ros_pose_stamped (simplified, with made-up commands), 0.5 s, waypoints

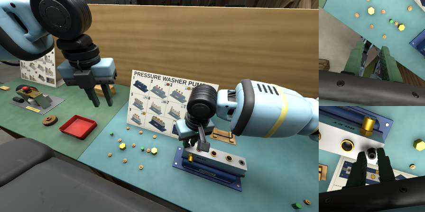R 413 2 136, 0 0 -100, -54 84 0, 19. L 351 276 314, 0 0 -100, 42 -91 0, 28. Base. Camera 155 28 547, 69 25 -68, 34 -94 0
right_pose: {position: {x: 0.4132, y: 0.0023, z: 0.1358}, orientation: {x: 0.281, y: -0.960, z: 0.000, w: 0.001}}
right_gripper: {position: 0.0188}
left_pose: {position: {x: 0.3513, y: 0.2764, z: 0.3142}, orientation: {x: 0.977, y: 0.214, z: 0.000, w: 0.000}}
left_gripper: {position: 0.0284}
base: {forward: 0.0000, left: 0.0000, turn_left: 0.000}

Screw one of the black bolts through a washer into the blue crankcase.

right_pose: {position: {x: 0.4132, y: 0.0017, z: 0.1358}, orientation: {x: 0.281, y: -0.960, z: 0.000, w: 0.001}}
right_gripper: {position: 0.0000}
left_pose: {position: {x: 0.3513, y: 0.2764, z: 0.3143}, orientation: {x: 0.977, y: 0.214, z: 0.000, w: 0.000}}
base: {forward: 0.0001, left: 0.0000, turn_left: 0.000}
